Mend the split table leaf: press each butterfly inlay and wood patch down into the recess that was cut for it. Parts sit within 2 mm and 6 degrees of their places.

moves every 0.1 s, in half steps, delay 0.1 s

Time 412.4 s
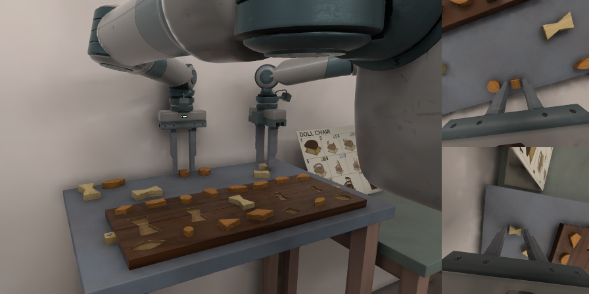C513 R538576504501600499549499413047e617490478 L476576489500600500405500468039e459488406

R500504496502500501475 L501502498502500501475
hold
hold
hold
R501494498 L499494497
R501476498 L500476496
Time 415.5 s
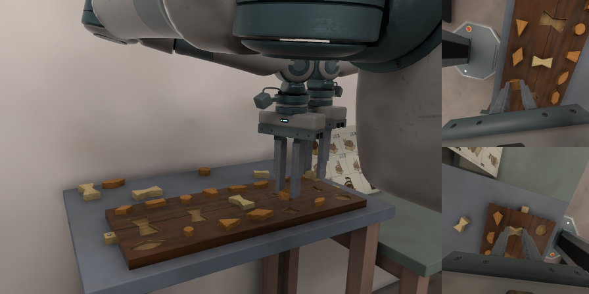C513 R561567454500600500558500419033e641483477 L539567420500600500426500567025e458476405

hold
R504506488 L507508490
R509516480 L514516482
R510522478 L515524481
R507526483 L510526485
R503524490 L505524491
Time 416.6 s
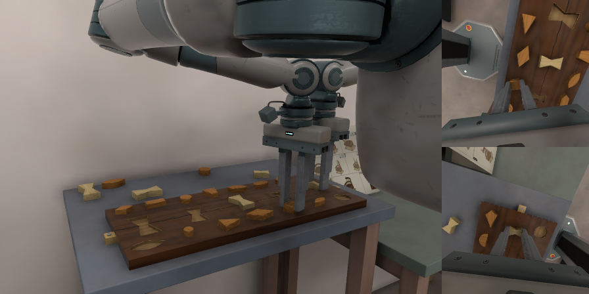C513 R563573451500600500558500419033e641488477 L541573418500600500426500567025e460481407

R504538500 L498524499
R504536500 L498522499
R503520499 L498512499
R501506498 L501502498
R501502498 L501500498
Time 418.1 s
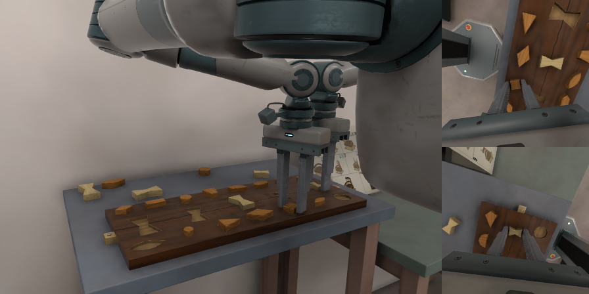C513 R563573451500600500558500419041e641488477 L541573418501600500426501567033e460482407

R461462543500526500500e475474505 L436462523500506500510
R440474570500538500500e459482505 L401476533500508500500
R425484585500544500500e444490507 L378486542500510500500
R418492595500546500500e434498505 L365492546500510500500
R416496598500548500500 L361496548501510503500
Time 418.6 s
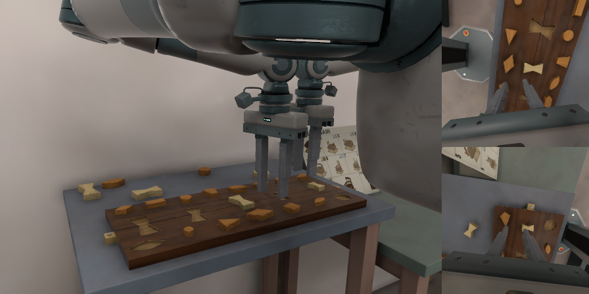C513 R555566460500600500544500410041e636484478 L528566422501600500428501570043e449476398

R417500601500548500500 L360498550501510503500e429490424
R418506599502548501500 L362498551501510503500
R426514588502544501500 L362498551502510501500
R438518574502538501500 L360498550500510500500
R458518550502528501500 L360498550500510500500
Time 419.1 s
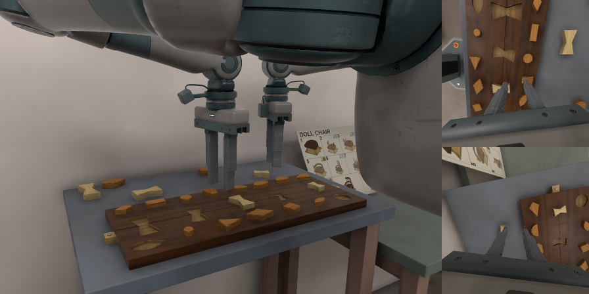C513 R537567481500600499510499400041e620486478 L498566434501600500434501575043e433475380

R475512530 L360500550499510502500e469504456
L362502551501510503500
R497502505 L365506548501510503500
L379512544502510501500
L397518536502508501500
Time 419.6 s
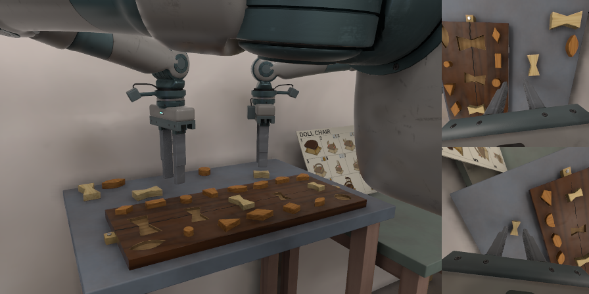C513 R532570487500600499500499400041e616487478 L470567444501600499440501580043e428477373

L430518526
L458512514
L481506506501502503500
hold
hold
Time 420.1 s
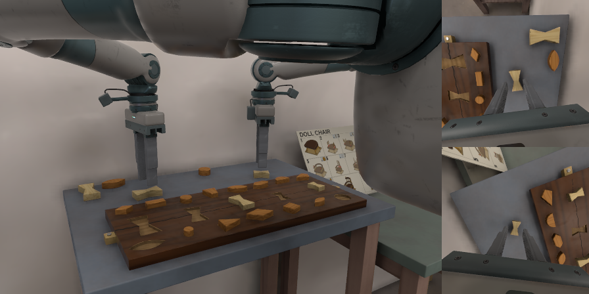C513 R532570487500600499500499400041e616487478 L458570448501600500442501581043e427479372

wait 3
L503496499
hold
hold
R501522498500500500491 L502522501500500500492
R501544498e488522498 L502544501e507522513
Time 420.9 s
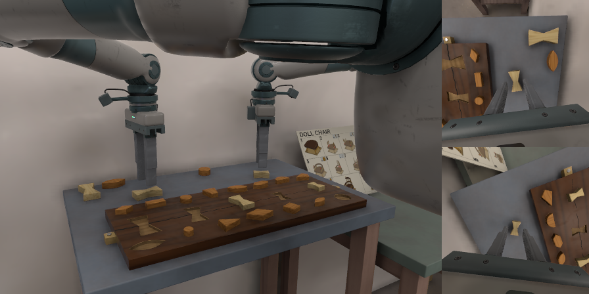C513 R532570487500600499500499400041e616487478 L458570448500600500442500582043e427479372

R502548496 L503548499
R501534498 L503534499
hold
R501504498502500501476 L502504496502500501475
hold
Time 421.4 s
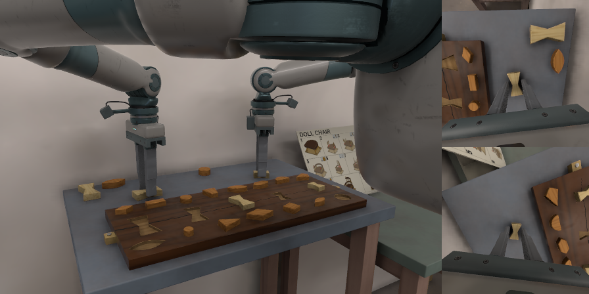C513 R532577487500600499500499400019e615491478 L458577448500600500442500582022e428482373

R503500499500502500500
hold
R503496499 L501496498
R502478496 L501478498
R502458492500506500500 L505458496500494500500
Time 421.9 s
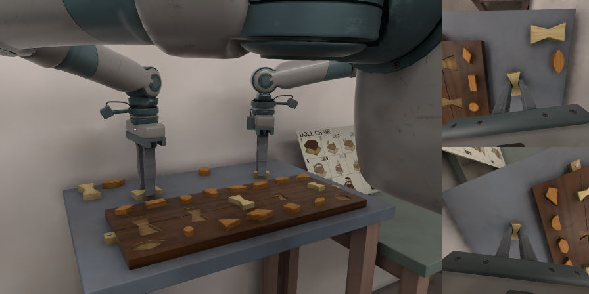C513 R532577487500600499499499400019e615491478 L458577448500600500442500582022e428482373

R504442468502526501500 L518442483500476500500
R510442439500548500500 L535442464500454500500
R512454409500568500500 L551454443500436500500e492470482
R515470388498580499500 L561468433500426500500e489476478
R516484377498586499500 L569484426498420499500e489482478
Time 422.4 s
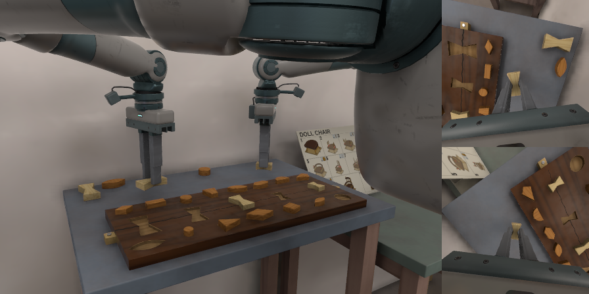C513 R534567475499600500468500405019e618485478 L464567441499600501421499561022e426476369

R518492372498588499500 L571492422498418499500e492490485
R517498371498590499500 L571498422498416499500e493498487
R518500373498588499500 L572498420498416499500e496498491
R516502384498582499500 L572498420498416499500e497500494
R513502403498574499500 L570500424499416497500e499500497
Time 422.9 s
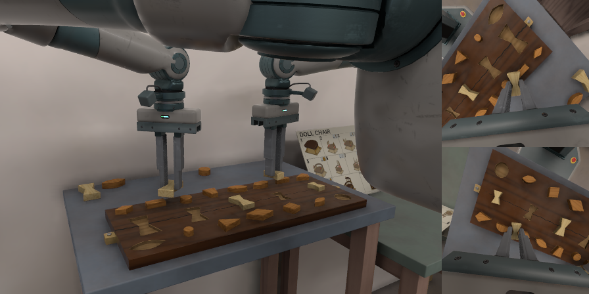C513 R537566450500600500420500440019e616486478 L478566426499600500400499509022e424474366

R509500432498554499500 L563500432499422497500
R505500460498532499500 L552500444500432500500
R504500480 L538500459500450500500
R502500492500506500500 L525500475500470500500
R502498496
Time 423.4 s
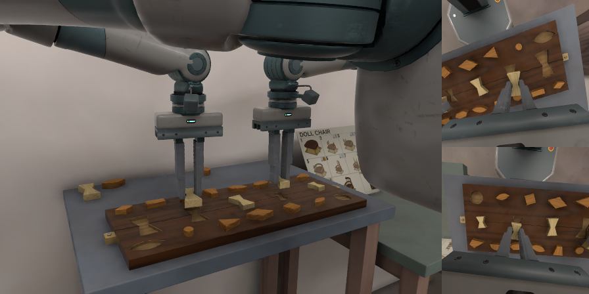C513 R538567441501600500408500461019e613487477 L488567416500600500406500466022e424474366

hold
hold
hold
L509506491
L514514487
L515522485
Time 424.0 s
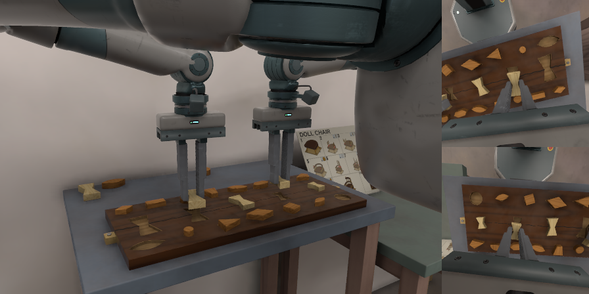C513 R538567441501600500408500461019e613486477 L489567415500600500407500464022e424475366

L510526490
L506524494
L505524496
L502526496
L500528496
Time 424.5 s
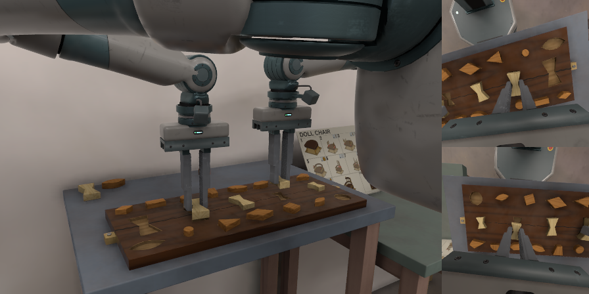C513 R538567441501600500408500461019e613486477 L490572413500600500406500465022e424478367

L500532496
L499536493
L499536493
L498534495
L500520496
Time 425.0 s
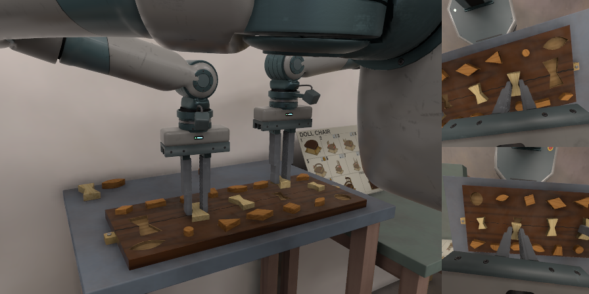C513 R538566441500600500408500461019e613487477 L490574413499600502406500465022e424480367

L501506498
L503502499
hold
hold
hold
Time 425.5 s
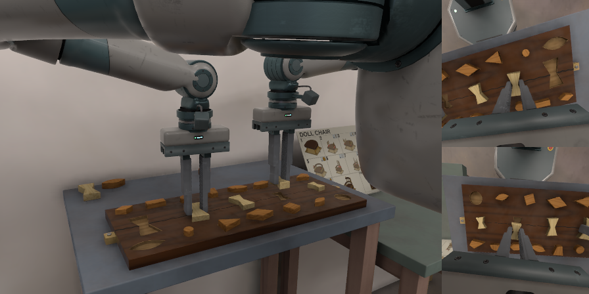C513 R538567441501600500408500461019e613487477 L490574413500600501406500465022e424480367

hold
hold
R504508488 L503500499498500499510
R504516480 L503498499498500499508
R505524478
R504526484 L501492498e504490505
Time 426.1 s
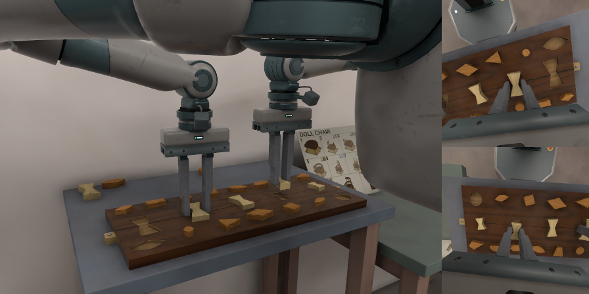C513 R538568440501600500408500461019e613487477 L491574413500600500406500465030e424480367

R503524490 L499476497
R503524495e500514500 L495460502500498500500
R504524497e500512500 L471456516500496500500
R504528500 L440462532500494500515
R505532498 L407476550500492500500
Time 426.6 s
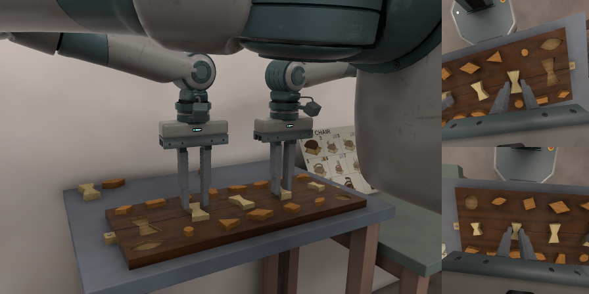C513 R538573438501600500408500461019e612490477 L489569414500600500407500464030e424476366

R507536499 L386484561500492500500e485490465
R507536499 L372492570500492500500
R505534498498500499500 L365496575502492501500
R505520498 L362500576501490503500
R503506499 L365500575501490503500
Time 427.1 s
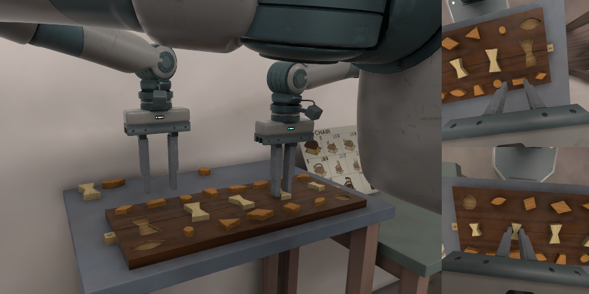C513 R538574438499600501408500461019e612491477 L465566427501600500409501458045e421475358

R501502498 L365498575501490503500e503510511
L366498574502492501500e508508520
L367500572502492501500
L370506569501492503500
L383512562501492503500
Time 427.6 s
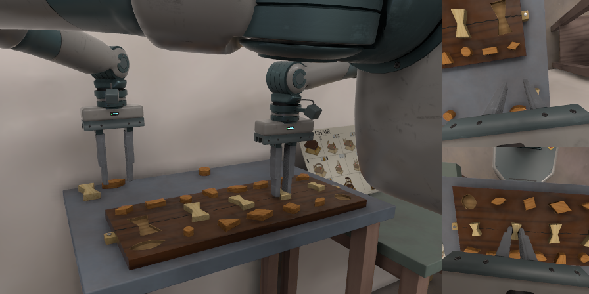C513 R538574438500600500408500461019e612491477 L440566440501600500412501453045e421477360

L402518552501492503500
L433516537
L461512522
hold
L494502503
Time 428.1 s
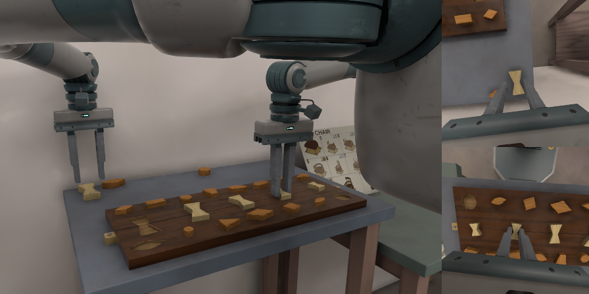C513 R538574438500600500408500461019e612491477 L421569450501600500414501449045e424481367

hold
hold
hold
R501500498500500500510 L503522499500498500492
R501500498500500500508 L503544499e508522515
L503548499
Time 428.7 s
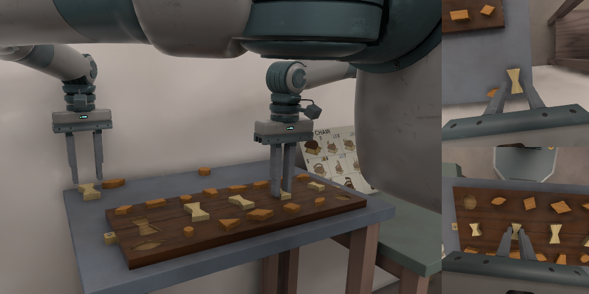C513 R538574438500600500408500461025e612491477 L421570451500600500414500449039e425482367

R503494499 L503534499
R503476499
R498458504 L503502499500500500475
R481456524500498500500
R459462548500498500529
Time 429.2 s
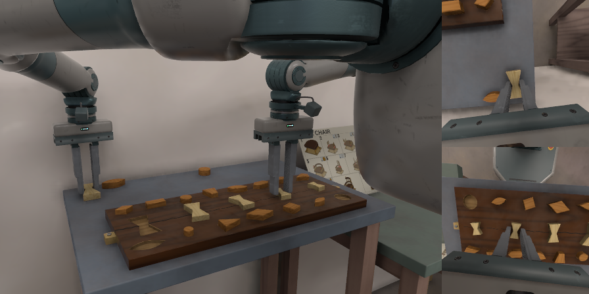C513 R538571438500600500408500461027e612489477 L421577451500600500414500448023e425485369

R438476574
R423486593500498500500 L501494498
R414492602e448496491 L504476497
R411496604500496500500e439496488 L506456492
R410496606 L526442473
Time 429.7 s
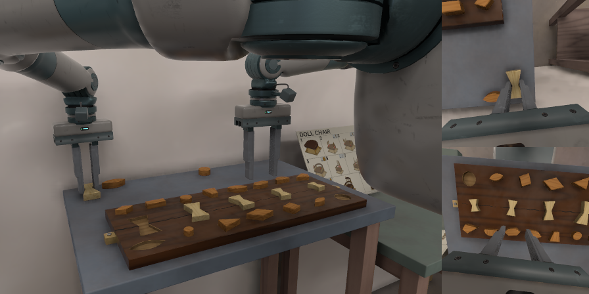C513 R526566452501600499408500460056e607486476 L421576451501600500414500448023e425484369

R411498607502496501500 L549442447
R410496609 L572454420e471462435
R410498609503496504500 L588468402
R409502608 L599484392
R411506607 L603492387498498499500
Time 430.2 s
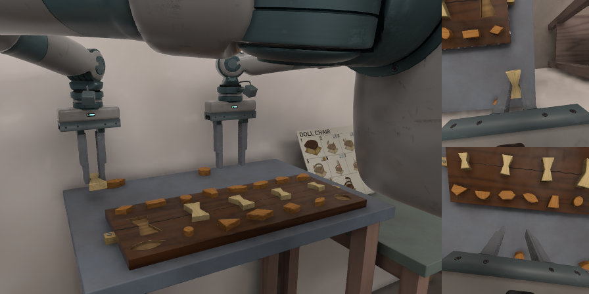C513 R508566473501600499409500458056e592487473 L430567441500600501414500448023e420477358

R421514594504498502500e388520447 L604498385
R435520579 L604498385
R456518553 L605498384
R476514532504498502500 L604500385
L593500398e492502464
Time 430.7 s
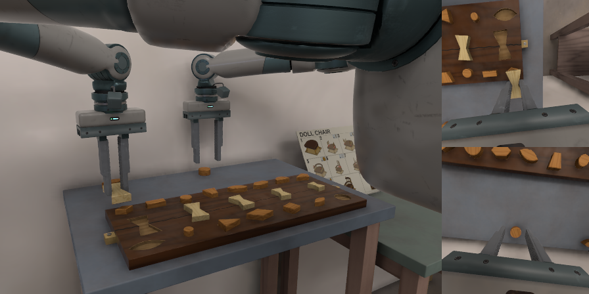C513 R492569491500600499410500456056e572490463 L449566419499600501415500448023e416475344

L577502414
L554502441498498499500
L533502463
L517500482
hold
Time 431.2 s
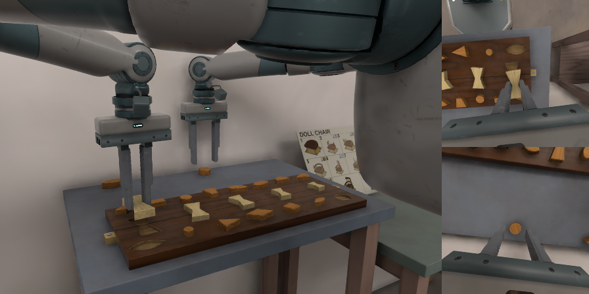C513 R491570493500600500410500456056e570492462 L464567403500600500415500447023e414476338

R503498499
hold
hold
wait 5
L511506492
L516514486
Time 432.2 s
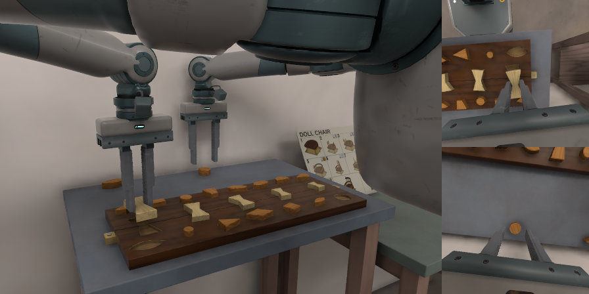C513 R491570493500600500410500456056e570492462 L464567402500600500415500447023e414476338

L517522484
L514524487
L508524493
L505522496
L502526496
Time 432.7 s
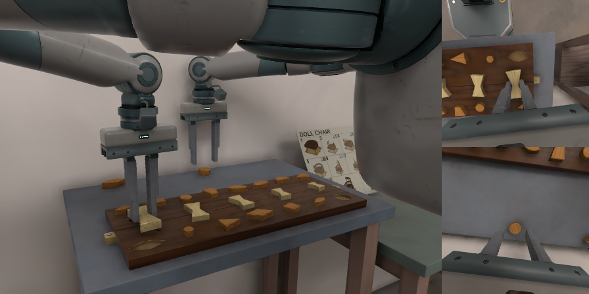C513 R491570493500600500410500456056e570492462 L466571400500600500415500447023e414478338

L500528496
L500530496
L499536493
R503498499 L499534493
L499532493
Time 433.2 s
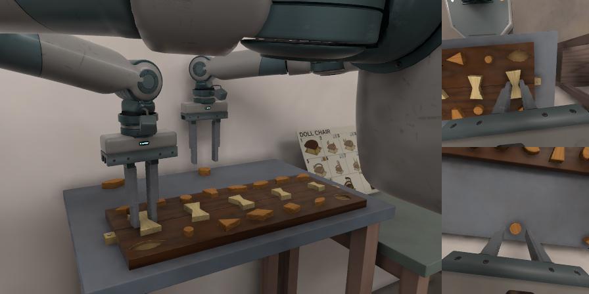C513 R491569493500600500410500456056e570492462 L466574400500600501415500447023e414480338

L500518496
L501504498e500496504
L503502499
L503500499
hold
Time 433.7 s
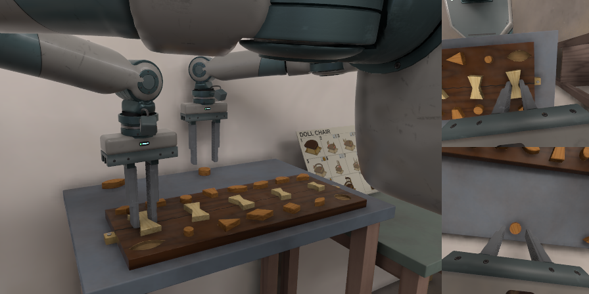C513 R491570493500600500410500456056e570492461 L466574400500600501415500447023e414480338

hold
hold
L503500499498500499510
L503498499498500499508
hold
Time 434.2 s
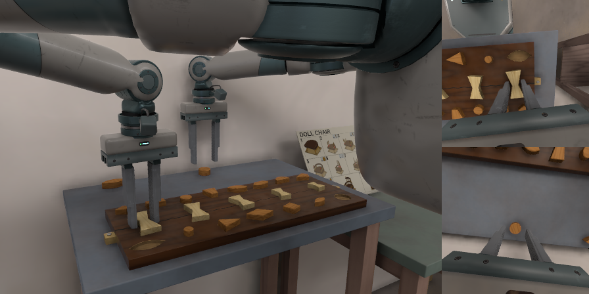C513 R491570493500600500410500456056e570492462 L466574400500600500415500447031e414479338

L503492499
L503474499
L499458506
L487454529
L472462557500498500540
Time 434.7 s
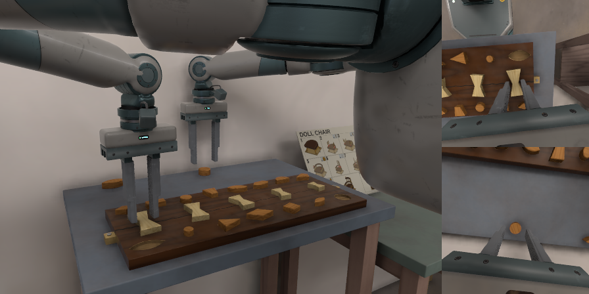C513 R491570493500600500410500456056e570491462 L466570401500600500415500447031e414478338

L456476587500498500540e511484544
L444484609500498500540e515488558
L438492621502498501540e521494572
L435494626502498501540e524502578
L435496626502498501540e528502583
